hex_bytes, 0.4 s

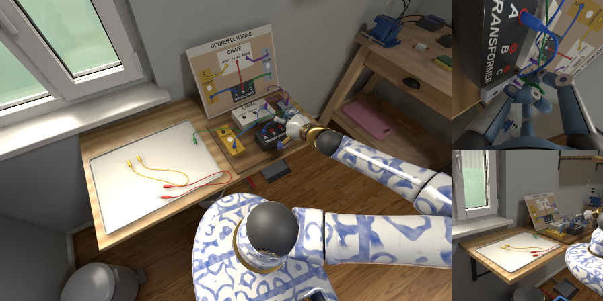R 214 582 527, -31 50 81, -14 -87 48, 17, tips 0 29 102, 11 2 139, -10 4 138. Base. Camera 1538, 0 84 55, 100 0 0

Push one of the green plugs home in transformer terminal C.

7FC7DB819800800800FAA800800800800800800800800800800800800
